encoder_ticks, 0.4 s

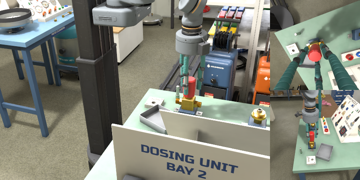R joints 28 21 49 84 -14 54 3, 489 -393 112, 0 1 -100, 91 41 0, 52. Torso joints 853. Camera 694 -1343 654, -35 80 -50, 93 37 -5
2361,2282,2606,3009,1889,2667,2083,52,853

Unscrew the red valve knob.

2282,2386,2621,2977,1881,2686,2641,52,853
